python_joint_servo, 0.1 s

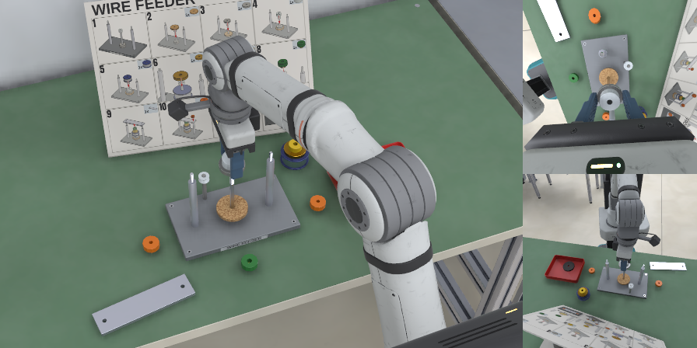R joints 3 21 86 0 73 -76, 601 -31 1008, 0 0 -100, 96 -30 0, 44. Torso joints 371. Camera -191 506 2099, 52 -39 -76, -59 -81 2
arm.servo_j([0.057, 0.361, 1.503, -0.003, 1.276, -1.327])
arm.gripper.move(0.044)
torso.move(0.371)

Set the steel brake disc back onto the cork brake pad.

arm.servo_j([0.054, 0.360, 1.541, -0.003, 1.246, -1.351])
arm.gripper.move(0.035)
